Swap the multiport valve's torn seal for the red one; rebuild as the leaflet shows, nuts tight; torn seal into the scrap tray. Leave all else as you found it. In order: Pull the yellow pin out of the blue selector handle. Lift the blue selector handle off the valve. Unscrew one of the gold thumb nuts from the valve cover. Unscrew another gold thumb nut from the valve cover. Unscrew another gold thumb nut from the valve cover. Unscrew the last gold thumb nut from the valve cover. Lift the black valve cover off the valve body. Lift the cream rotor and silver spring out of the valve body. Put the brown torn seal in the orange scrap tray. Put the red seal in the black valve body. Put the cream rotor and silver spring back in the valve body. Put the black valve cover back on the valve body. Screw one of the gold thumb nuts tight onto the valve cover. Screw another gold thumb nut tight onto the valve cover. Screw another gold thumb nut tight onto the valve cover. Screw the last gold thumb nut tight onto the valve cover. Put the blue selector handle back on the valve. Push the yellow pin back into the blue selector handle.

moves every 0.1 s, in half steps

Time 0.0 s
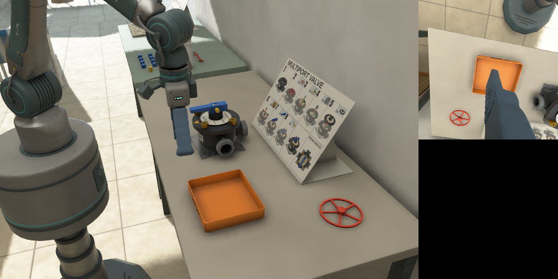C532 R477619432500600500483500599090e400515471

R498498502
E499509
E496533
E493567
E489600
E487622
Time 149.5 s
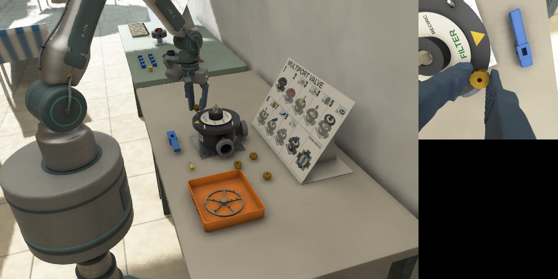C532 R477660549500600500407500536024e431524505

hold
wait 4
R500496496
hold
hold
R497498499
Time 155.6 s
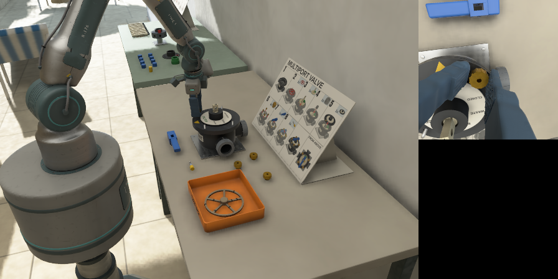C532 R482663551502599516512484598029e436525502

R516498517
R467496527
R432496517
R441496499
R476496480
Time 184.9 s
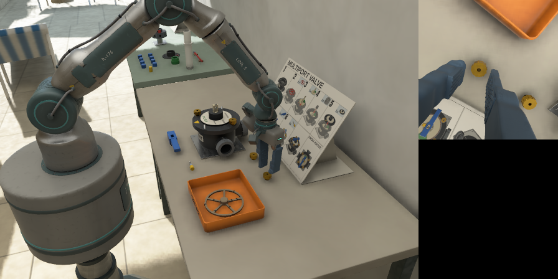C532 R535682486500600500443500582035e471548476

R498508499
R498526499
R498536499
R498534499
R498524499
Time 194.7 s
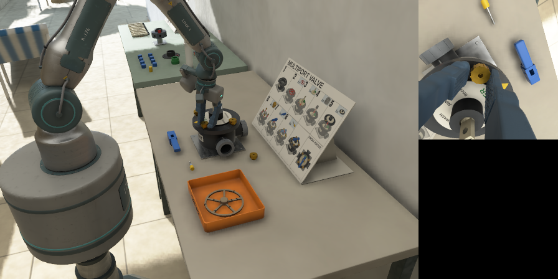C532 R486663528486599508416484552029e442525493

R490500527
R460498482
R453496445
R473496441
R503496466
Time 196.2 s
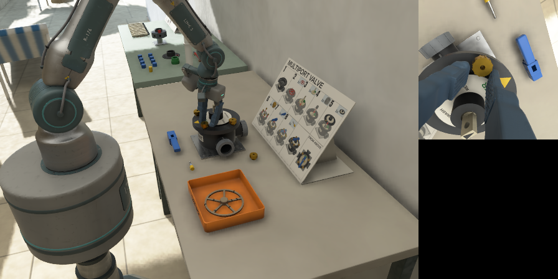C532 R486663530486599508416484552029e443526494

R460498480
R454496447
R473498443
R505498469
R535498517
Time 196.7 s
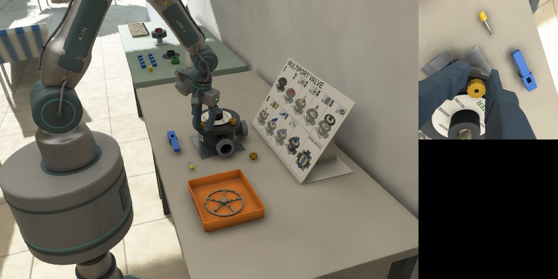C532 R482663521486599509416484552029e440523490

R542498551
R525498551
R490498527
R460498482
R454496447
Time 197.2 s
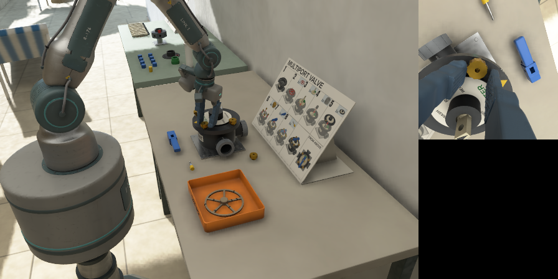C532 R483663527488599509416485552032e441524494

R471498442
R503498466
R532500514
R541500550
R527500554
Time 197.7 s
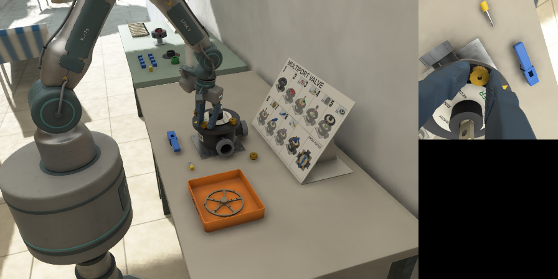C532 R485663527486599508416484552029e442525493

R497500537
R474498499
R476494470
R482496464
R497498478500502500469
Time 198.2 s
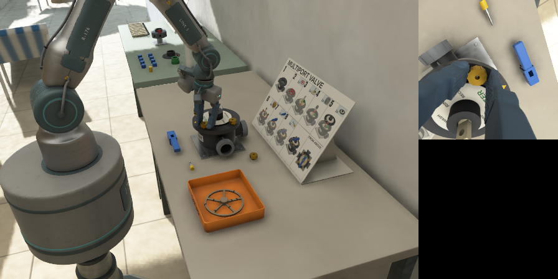C532 R483663526487599509416485552030e440524492

hold
hold
R500498497
hold
hold
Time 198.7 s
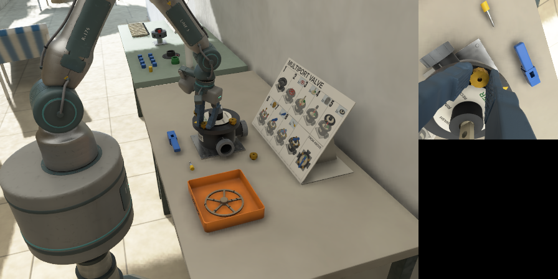C532 R484663525487599508416484552025e441524492

R497496500500506500500
R501496502500542500500
R505496506500582500500
R507498505501594501500
R508498503502590501500
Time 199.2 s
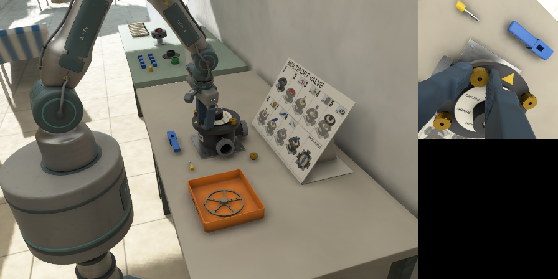C532 R485663526493599514455484588025e440523491

R508498502500582500500
R508498503500572500500
R506498499502566500500
R504500498502560500500
R504500498500554500500
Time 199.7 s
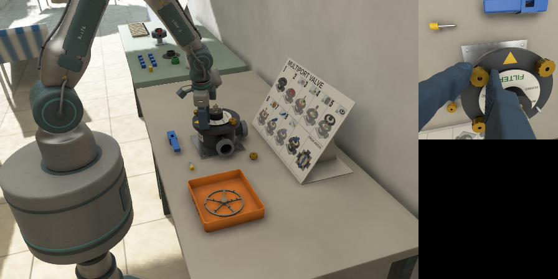C532 R488663527501599516509484598025e438522490

R504500497500550500500
R501500498502544499500
R501500497502536499500
R500500500500522500500
R500500500500510500500
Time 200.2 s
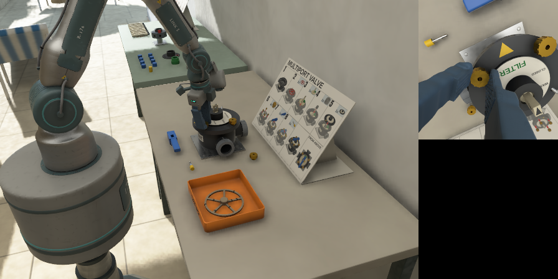C532 R488663526507599514542484589024e437521491

hold
hold
R497498499500500500500
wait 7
R497498499500500500510
hold
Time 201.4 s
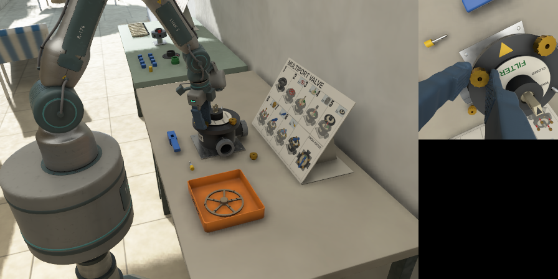C532 R488663527507599514543484589033e436521491

hold
hold
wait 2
R500486500
R504472502500502500500
R511458498500508500500
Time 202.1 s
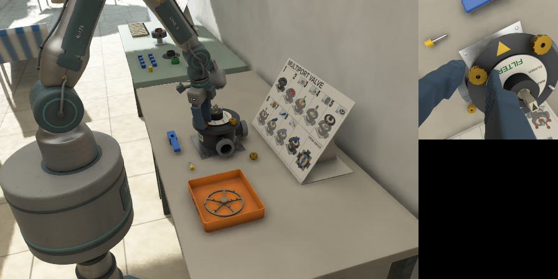C532 R489660527507599514544484589034e435520490

R522454490498518501500
R548468478497540502500
R574488470493562504500
R589506464493576508500
R593512462493582507500
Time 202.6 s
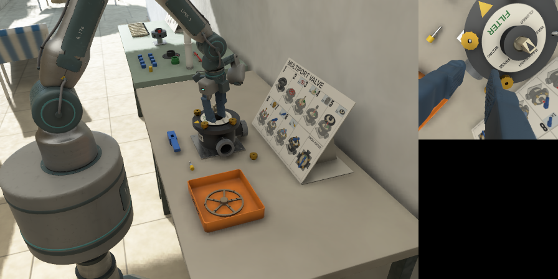C532 R504655522507599507577490563034e440522488

R590520462495582506500
R587532465496578507500
R577554468498568506500
R565570475499558504500
R548580481500544504500
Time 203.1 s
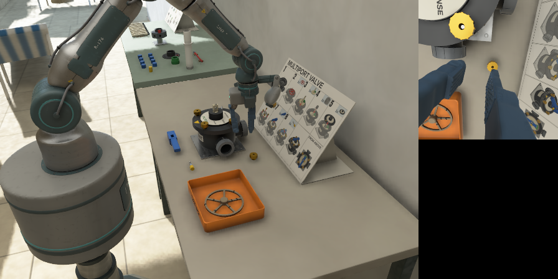C532 R525664514502600501600498506034e459537489

R536580484500534502500
R525566488500524500500
R515546492500516500500
R506522497500508500500
hold
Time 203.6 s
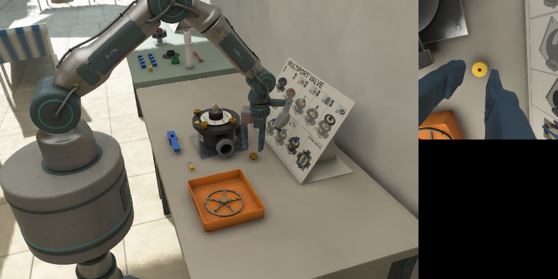C532 R533682511499600500598501480034e470550490

hold
R498498498
R500502498
R498516498
R497532496
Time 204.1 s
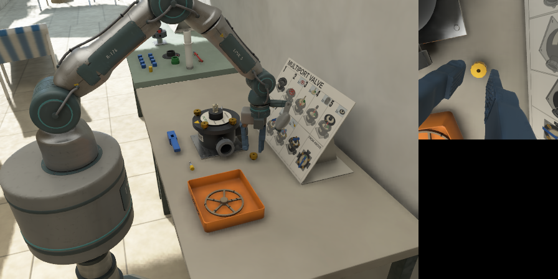C532 R533684511500600500598500480034e470551490

R495538497
R496530499
R494518501
R494508501
hold
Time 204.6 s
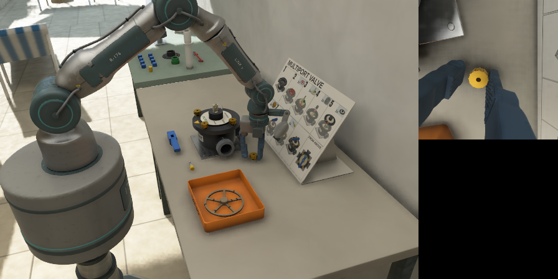C532 R533691511500600500598500480034e473555491

R496498499
R498496498500500500495
hold
hold
R498498498
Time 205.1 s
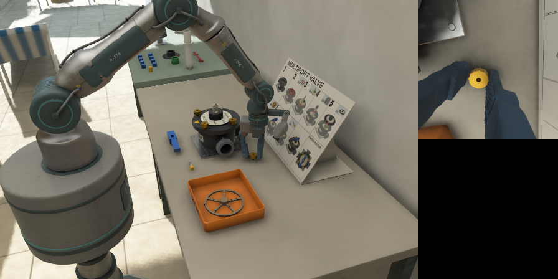C532 R532691511500600500598500480029e473555491

R498498498500500500471
hold
hold
hold
hold
hold
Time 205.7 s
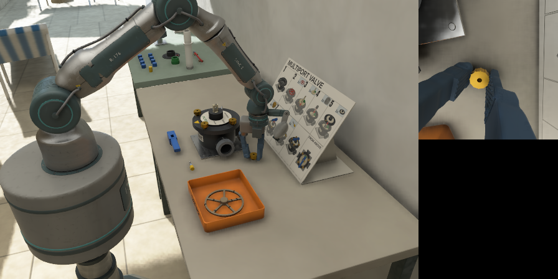C532 R532691511500600500598500480025e473555491

R498482498
R498464500502494498500
R492444510502470498500
R482434522500442500500
R475418533498416502500
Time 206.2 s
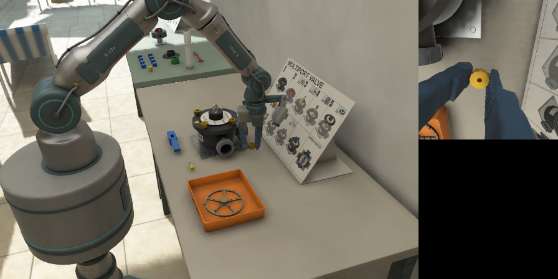C532 R530679514500600500599499510025e468548491

R471408539500400502500
R469402543500392500500
R467408543500388500500
R466428542500386500500
R468452542500386503500
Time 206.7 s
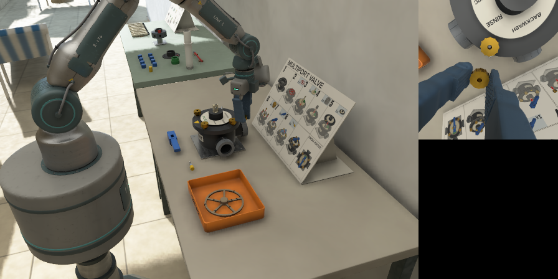C532 R522657526501600500542500591025e454534494

R469472542499386503500
R470482542500388500500
R467488542502388500500
R466488541502386500500
R467492540499386502500
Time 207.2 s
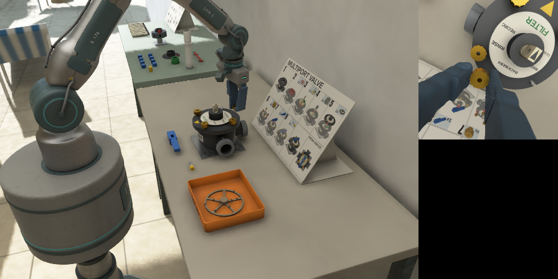C532 R514654536501600500451500587025e448531498

R467496541499386502500
R468500541500386500500
R468500541500386500500
R468498542500386500500
R469498541500388502500
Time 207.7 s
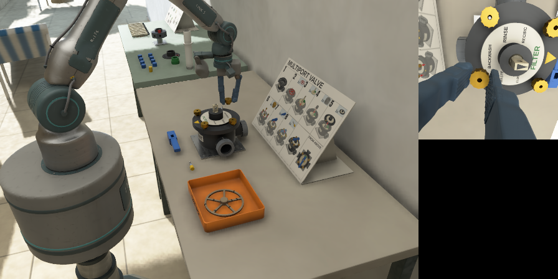C532 R505654549500600500401500488025e444531504

R471502538500398502500
R475506531502412500500
R481518518503442499500
R489528507500474500500
R497522500500492500500
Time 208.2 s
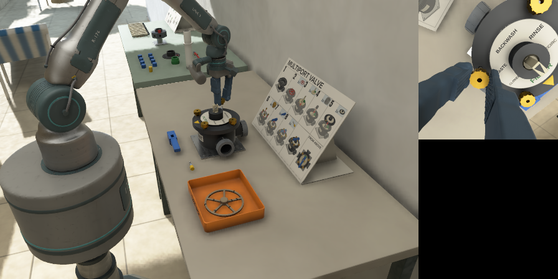C532 R500659555500600500422500437025e444533509

hold
hold
hold
hold
hold
R498500499
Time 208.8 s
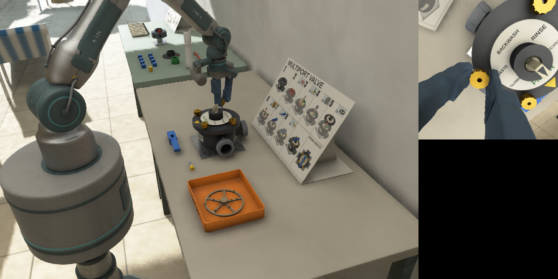C532 R501659555500600500422500437025e444534509

R498502499
R498504499
R498506499
R498506499
R498506499
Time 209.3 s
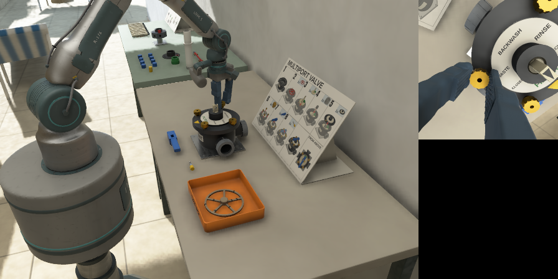C532 R501662556500600500422500437025e445535510

R500506497
R498506496
R498504496
hold
hold
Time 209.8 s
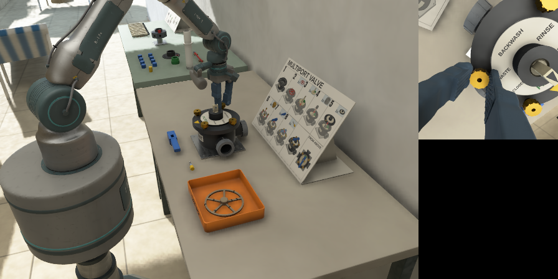C532 R501663556500600500422500437025e446536510

R496498502501550498500
R494498508501598498500
R496498511501616498500
R499498510503618499500
R501498510502620498500
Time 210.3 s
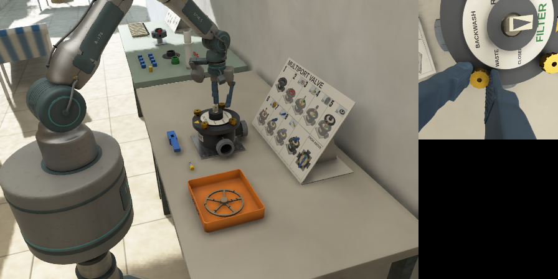C532 R500663558500600500403500523025e446536511

R503500510502610500510
R502498506502570499504
hold
R499498498
hold
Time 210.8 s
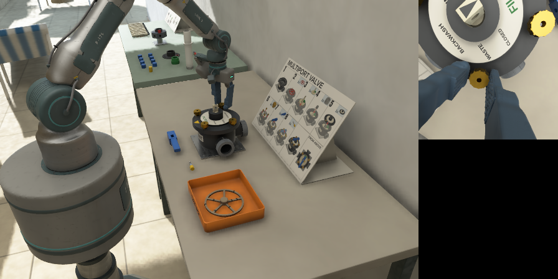C532 R501663559500600500420500560029e446537512

hold
R502498499501500502500
R513496508510500513500
R523496520518500524500
R509496524515500519500
R485496516
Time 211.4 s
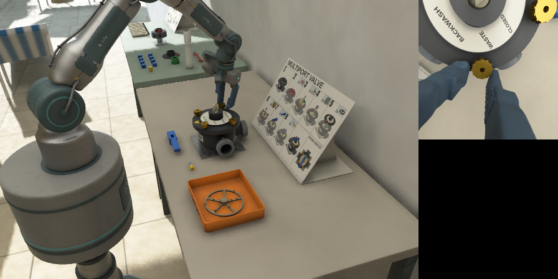C532 R503663564487599509422485560029e451541512

R459496483
R449496451
R470498447
R505498469
R537498512
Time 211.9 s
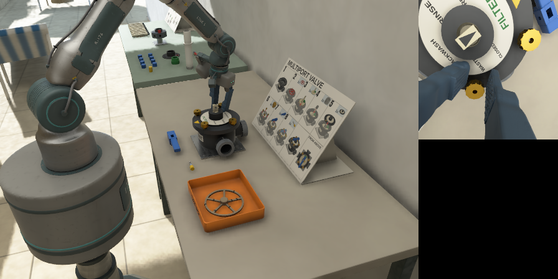C532 R498663556488599510421485560029e448536508

R547500544
R528500547
R491498524
R459496483
R448494450
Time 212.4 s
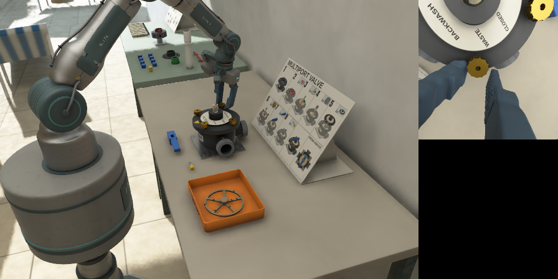C532 R501663563488599509421485560032e450539511

R470496447
R506496471
R537498512
R545500546
R528500547
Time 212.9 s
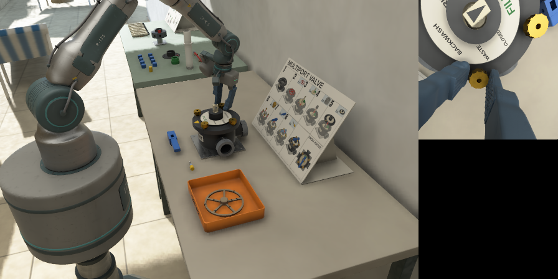C532 R501663561487599509421484559029e451540510

R491500526
R459496483
R448494450
R470496447
R505496469
